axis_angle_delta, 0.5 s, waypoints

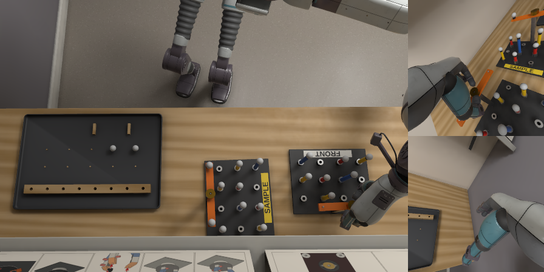R 735 -474 316, 0 0 -100, 98 -20 0, 119, tips 21 -14 152, 30 130 154, 6 130 155. L 659 588 151, -2 -1 -100, -96 27 1, 17, tips 25 -31 133, 26 -83 134, 9 -54 88. Camera 854 236 1154, -26 -7 -96, -29 96 0

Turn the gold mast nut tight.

right position: 0.0 0.0 0.0; rotation: -0.94 -0.31 0.09 0.1; thumb: 0.0 0.0 0.0; index: 0.0 0.0 0.0; middle: 0.0 0.0 0.0
left position: -0.4 0.2 0.0; rotation: 0.02 0.01 1.00 50.9; gripper: 1.7; thumb: -0.1 -0.1 0.0; index: -0.1 -0.2 0.1; middle: 0.0 0.0 0.5
